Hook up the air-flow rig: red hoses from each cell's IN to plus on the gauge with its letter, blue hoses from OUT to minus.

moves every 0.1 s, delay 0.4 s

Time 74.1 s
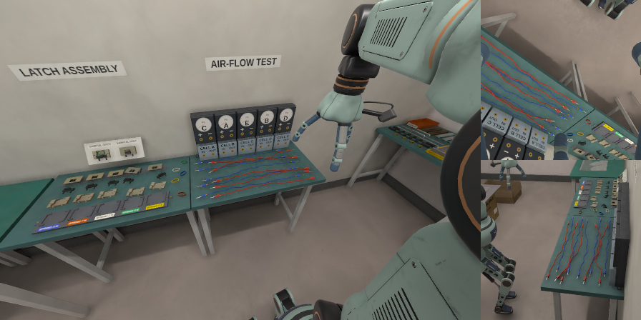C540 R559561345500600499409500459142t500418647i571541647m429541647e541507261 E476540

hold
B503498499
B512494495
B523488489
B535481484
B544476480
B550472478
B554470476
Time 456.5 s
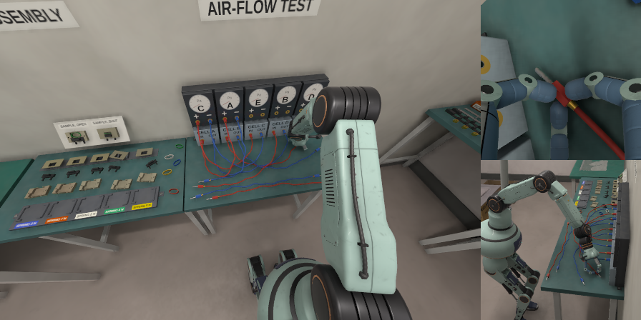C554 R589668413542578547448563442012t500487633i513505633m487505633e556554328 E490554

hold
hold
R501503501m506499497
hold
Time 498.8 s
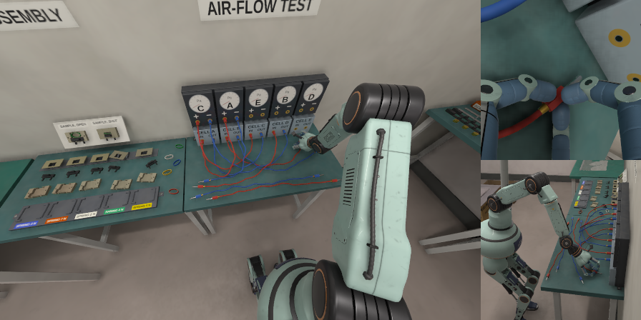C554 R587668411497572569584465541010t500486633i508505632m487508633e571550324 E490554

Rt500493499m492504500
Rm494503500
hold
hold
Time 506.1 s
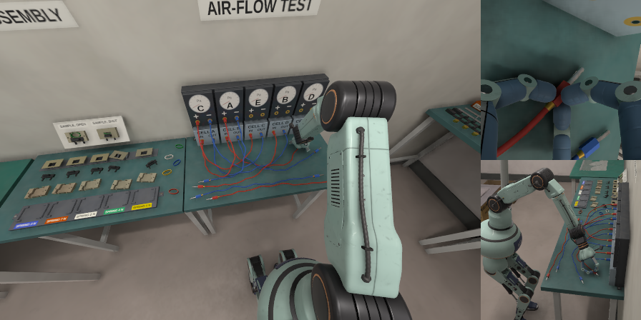C554 R587667410532579553595471487009t500486632i508505631m488509633e558549325 E490554

hold
R497491495500499500500t500504497i498498499m505494495
R494482490500498500500t500505497i497497498m506494495
R490474485500493499500
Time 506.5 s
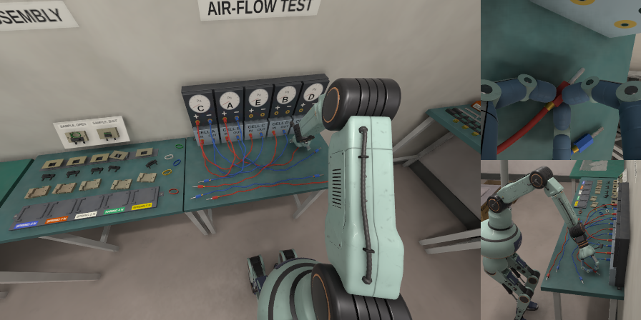C554 R587665410532579553595471487010t500486632i509505631m488509632e558547324 E490554

R487470482499488497500t500506497i497499499
R485468481499485496500t500506496m507493494
R483468481499483497500t500507496i497499499m508492493
R483471482498482496500t500507495i497498499m509492492
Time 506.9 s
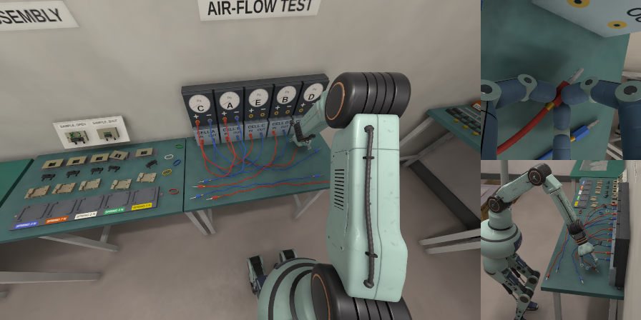C554 R585660407530578554595470489009t500486632i508504631m488509632e557544321 E490554

R482473483498482496500t500508494i496498498m510491491
R480474486499483495500
R478474490499482495500i497498499
R473475496499482495500t500507495i499499500m509491492
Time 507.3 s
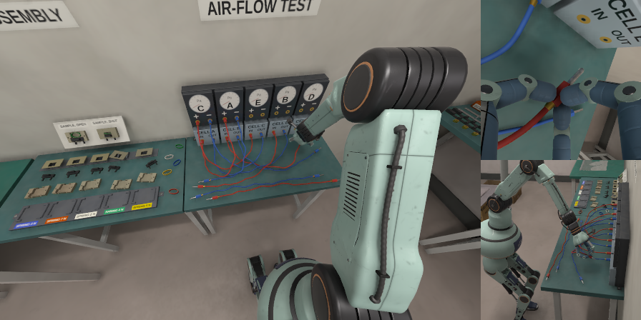C554 R578646399522578559593465512009t500486633i507504630m487509633e556531311 E490554

R469477502500483495500i500500501m508492492
R464481513502486497500t500506495i502501502m507492493
R463487524504489499500
R471496532504493500500
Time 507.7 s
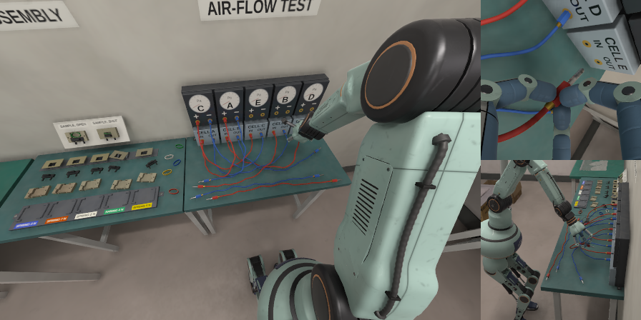C554 R569635393512578562583458536008t500486633i506504630m487508633e554521300 E490554

R482503534503496501500i501500502m508492493
R490505530503498501500t500507495i499499501m509491492
R494504522t500508495i498498500m510490491
R497502511t500507495i499499500m509491492
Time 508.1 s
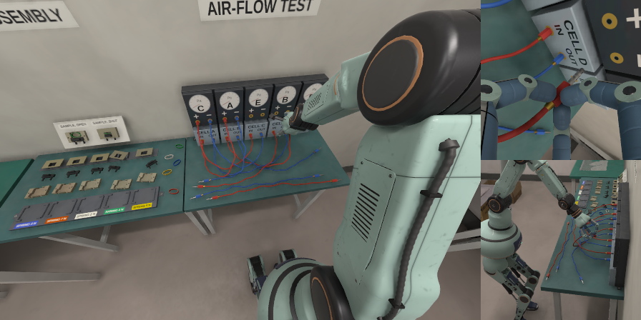C554 R554628400503575566573453549009t500486633i507504630m487508632e550519297 E490554

R499501503501500500500i500500501m507492493
hold
hold
R499500501
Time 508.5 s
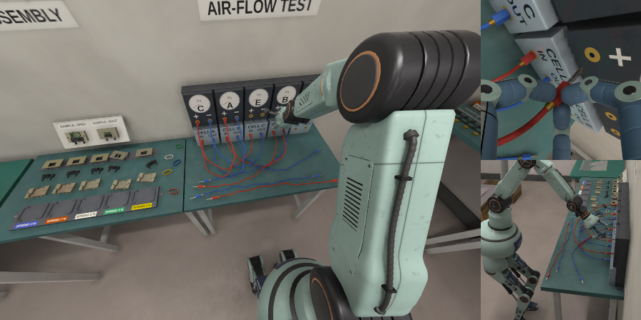C554 R550630411501573568572452550009t500486633i508504631m487508633e549525304 E490554

R499500503
R499500504
R499500505501500500500
R498501505
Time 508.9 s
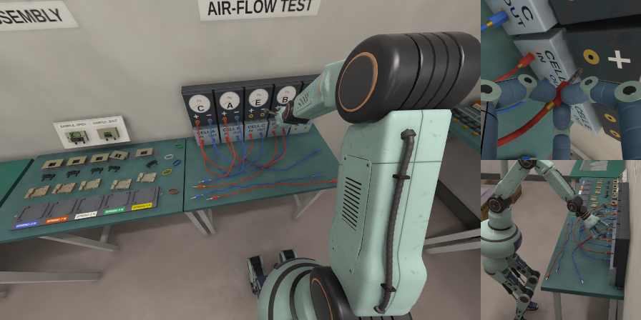C554 R550630412501572569572452549009t500486633i508505632m487508633e549525305 E490554

R498501505
R499500506501499500500
R499499506
R499500505
